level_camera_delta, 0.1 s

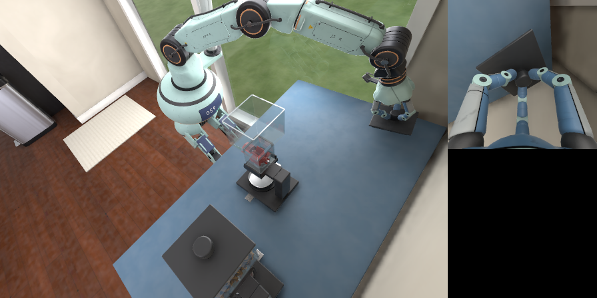R 423 598 512, 36 93 -3, 93 -36 -8, 24, tips 0 -20 146, 18 10 146, -17 10 146. Base. Camera 686, -17 78 60, 98 22 0

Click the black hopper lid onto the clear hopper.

R465453488501512500485t500513494i484491492m515492492 B500500500
